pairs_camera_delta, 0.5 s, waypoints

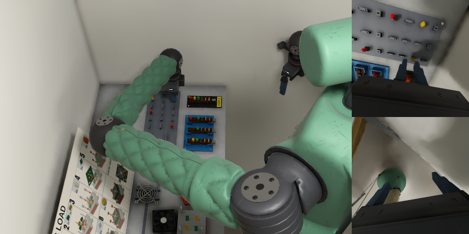R 444 -133 1781, 5 59 80, 68 -61 41, 110. L -6 -86 1878, 6 60 80, 8 -80 59, 19. Base. Camera 2359, -6 -59 -80

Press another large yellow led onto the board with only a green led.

R: position x=+0 y=+0 z=-1 rotation rx=+0.0 ry=+0.0 rz=+0.0 | L: position x=-2 y=-3 z=+7 rotation rx=+0.4 ry=-0.2 rz=+0.1 | base forward=+0 left=+0 turn_left=+0.0
